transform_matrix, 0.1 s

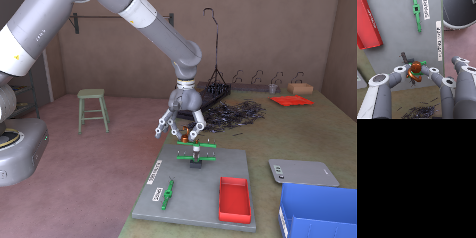R 619 127 164, 0 0 -100, -81 59 0, 21, tips 0 -25 175, 30 95 176, 0 20 177, -30 95 177. Base. Camera 384 -762 574, 22 91 -36, 97 -23 1
matrix: -0.591 -0.807 0.003 0.619 -0.807 0.591 -0.002 0.127 0.000 -0.004 -1.000 0.164; gripper: 0.021; thumb: 0.000 -0.025 0.175; index: 0.030 0.095 0.176; middle: 0.000 0.020 0.177; ring: -0.030 0.095 0.177
base: 0.000 0.000 0.000

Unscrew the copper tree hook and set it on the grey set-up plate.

matrix: -0.717 -0.697 0.000 0.590 -0.697 0.717 0.003 0.114 -0.002 0.002 -1.000 0.126; gripper: 0.006; thumb: 0.000 -0.014 0.171; index: 0.030 0.096 0.176; middle: 0.000 0.002 0.171
